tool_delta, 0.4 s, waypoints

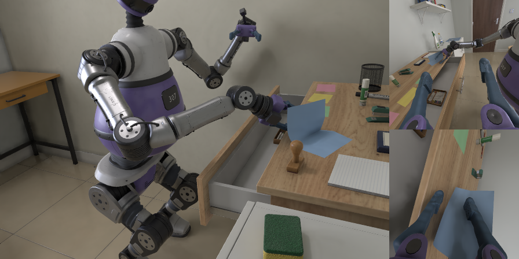R 287 403 908, 85 50 15, 52 -81 -27, 45. L 197 210 1395, -18 9 -98, -98 -11 16, 100. Camera 594, -3 41 91, 100 8 0

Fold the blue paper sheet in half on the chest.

R493520475521475537478 L500500500
